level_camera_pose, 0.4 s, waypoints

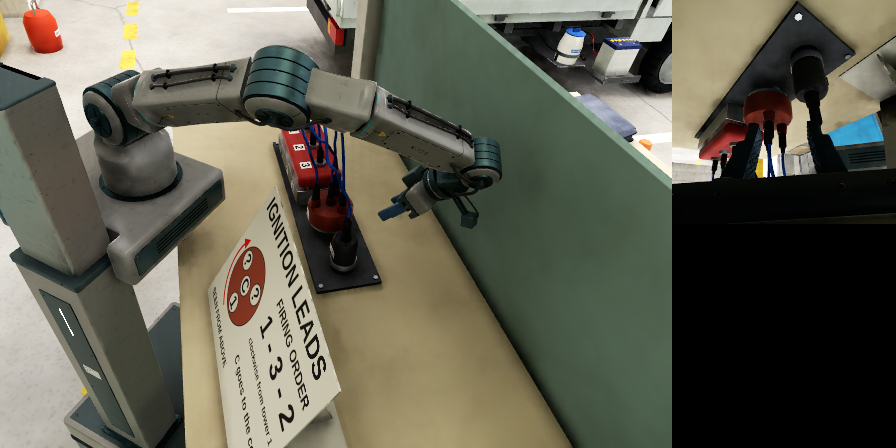R 159 644 746, -52 78 34, -55 0 -84, 45. Base. Camera 839, 5 68 73, 100 -7 0
R540661437448578534445500416045 B500500500

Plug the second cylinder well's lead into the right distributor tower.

R540661436448579534445500416045
